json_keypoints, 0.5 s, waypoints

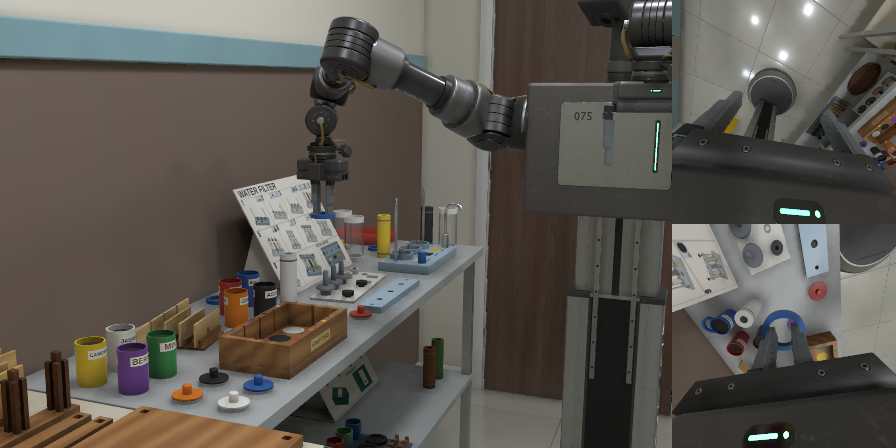R 159 -625 237, 0 0 -100, 3 100 0, 20. L 452 82 408, 0 0 -100, 26 -97 0, 110. Base. Camera 1839 161 528, -90 -40 -17, -41 91 0
{"right": {"points": [158.8, -625.7, 356.9, 158.0, -645.3, 236.9, 159.3, -605.4, 237.0]}, "left": {"points": [451.9, 81.5, 527.6, 468.8, 19.1, 407.4, 435.1, 144.7, 407.9]}, "base": [0.0, 0.0, 0.000]}

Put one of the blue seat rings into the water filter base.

{"right": {"points": [161.1, -629.1, 362.4, 160.1, -650.2, 242.3, 161.6, -607.1, 242.5]}, "left": {"points": [452.0, 80.9, 527.7, 468.9, 18.6, 407.4, 435.2, 144.2, 407.9]}, "base": [-0.7, 0.0, -0.001]}
